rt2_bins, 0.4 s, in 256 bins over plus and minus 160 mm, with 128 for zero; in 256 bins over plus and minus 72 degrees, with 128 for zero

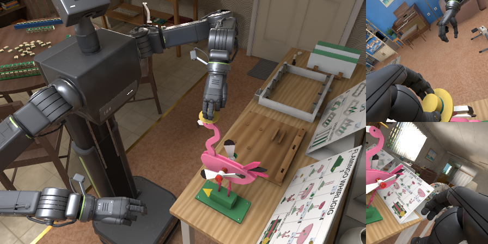R 413 -280 309, 26 41 -88, 82 38 42, 36, tips 13 15 105, 20 64 106, 5 64 105, -8 34 55, -18 32 50. L 462 36 438, -1 -2 -100, -35 94 -1, 23, tips 12 -21 104, 20 -57 105, 5 -56 105, -8 -35 47, -18 -35 43. Base. Camera 733 -494 981, -41 59 -70, 84 53 -4

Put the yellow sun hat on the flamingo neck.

0 128 128 128 128 128 128 139 128 128 128 128 128 128 128 128 128 128 128 128 128 128 128 128 128 122 128 127 128 229 128 128 128 128 128 128 128 128 128 128 128 128 128 128 128 128 128 128
